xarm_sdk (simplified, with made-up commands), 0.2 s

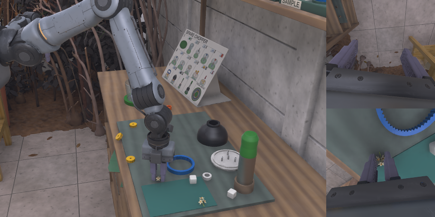R -160 -676 30, 0 0 -100, -16 -99 0, 19. L 666 -11 140, 0 0 -100, 0 100 0, 94. Base. Camera -1049 -714 716, 89 2 -45, 3 -100 0
right.set_servo_cartesian([-160.3, -676.2, 30.4, -179.9, 0.1, -9.2])
right.set_gripper_position(174)
left.set_servo_cartesian([666.0, -11.2, 140.4, -180.0, 0.0, 180.0])
left.set_gripper_position(850)
base.move(0.0, 0.0, 0.0)

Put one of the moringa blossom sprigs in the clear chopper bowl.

right.set_servo_cartesian([-156.3, -675.1, 44.9, -179.9, 0.1, -9.2])
right.set_gripper_position(163)
base.move(0.0, 0.1, 0.0)
